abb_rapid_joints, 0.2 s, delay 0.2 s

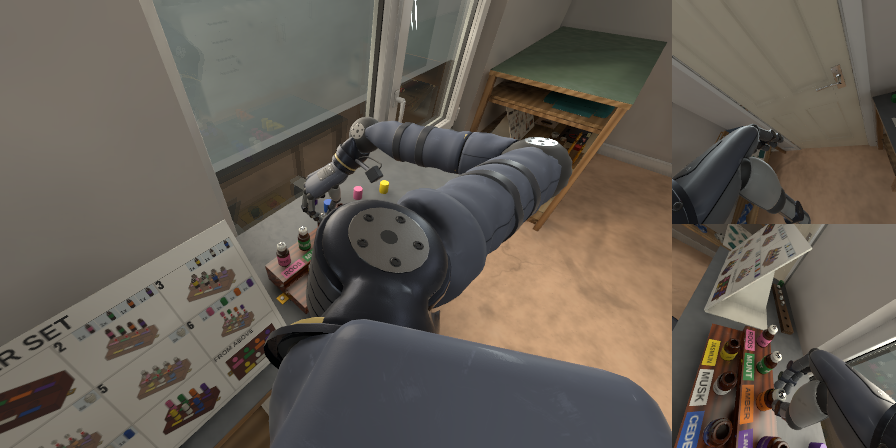R joints 99 132 -109 103 116 -61 -69, 216 -573 122, 1 0 -100, 87 49 1, 12, tips 14 31 124, 23 58 125, 7 58 124, -10 43 56, -22 42 51. L joints 104 67 -54 113 88 -107 43, 439 323 474, 0 0 -100, -100 0 0, 96, tips 15 12 123, 21 -106 124, 4 -106 125, -13 -107 122, -28 -104 102. Torso joints 713. Base. Head -77 46. Camera 67 -75 626, 16 -68 -72, -97 -22 0
T_ROB_R: MoveAbsJ [99.3,131.7,-109.2,102.9,116.1,-61.4,-68.5], vmax, fine, tool0;
T_ROB_R: g_MoveTo 11.7;
T_ROB_R: Set_thumb [14.0,31.0,124.2];
T_ROB_R: Set_index [23.4,57.6,124.8];
T_ROB_R: Set_middle [6.6,57.9,123.6];
T_ROB_R: Set_ring [-9.8,42.7,56.0];
T_ROB_R: Set_little [-22.0,41.6,50.8];
T_ROB_L: MoveAbsJ [103.9,67.1,-53.6,113.3,87.7,-107.1,43.1], vmax, fine, tool0;
T_ROB_L: g_MoveTo 96.0;
T_ROB_L: Set_thumb [15.1,12.0,123.1];
T_ROB_L: Set_index [21.1,-105.7,124.2];
T_ROB_L: Set_middle [4.0,-106.2,125.3];
T_ROB_L: Set_ring [-12.5,-106.9,121.5];
T_ROB_L: Set_little [-28.1,-104.4,102.2];
Set_torso [712.8];
Set_base [0.0,0.0,0.0];
Set_head [-77.1,46.1];

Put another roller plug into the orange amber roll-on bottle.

T_ROB_R: MoveAbsJ [98.6,131.9,-108.2,103.5,116.0,-62.0,-67.9], vmax, fine, tool0;
T_ROB_R: g_MoveTo 25.4;
T_ROB_R: Set_thumb [14.4,22.7,124.2];
T_ROB_R: Set_index [23.2,68.6,124.9];
T_ROB_R: Set_middle [6.5,68.7,124.3];
T_ROB_R: Set_ring [-9.9,42.8,57.5];
T_ROB_R: Set_little [-21.8,41.1,52.7];
T_ROB_L: MoveAbsJ [103.9,67.1,-53.6,113.2,87.7,-107.2,43.0], vmax, fine, tool0;
Set_head [-77.0,46.1];
